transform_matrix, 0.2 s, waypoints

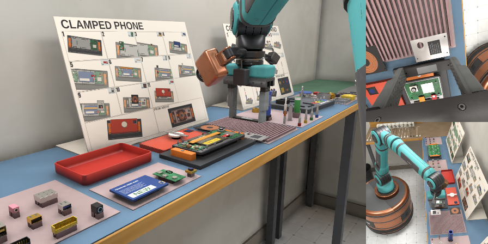R 433 -686 64, 0 0 -100, -98 20 0, 69. Camera 179 99 248, 47 -85 -24, -88 -48 -1
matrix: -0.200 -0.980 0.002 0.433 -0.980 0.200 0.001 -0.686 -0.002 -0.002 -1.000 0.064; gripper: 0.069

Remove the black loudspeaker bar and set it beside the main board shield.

matrix: -0.198 -0.980 -0.002 0.417 -0.980 0.198 0.001 -0.736 -0.001 0.002 -1.000 0.019; gripper: 0.062
